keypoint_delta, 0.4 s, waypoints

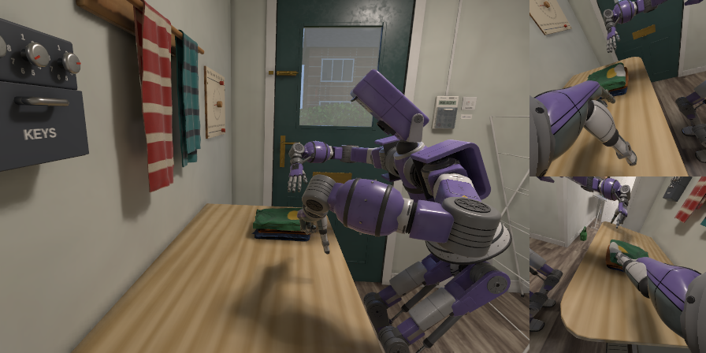R 185 353 1297, 20 97 -17, -34 -9 -94, 28, tips 56 104 74, 27 139 102, 4 153 102, -17 144 97. L 162 352 766, 21 97 15, 25 9 -96, 72, tips 15 12 123, 16 -106 123, 6 -43 74, -10 -40 66. Base. Camera 449, 0 21 98, 100 -2 0

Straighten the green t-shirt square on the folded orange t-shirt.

R500500500502500504498500496t515440537i491478517m500415511r504433516 L500500500501500496499500504t500500500i500500500m500500500r500500500
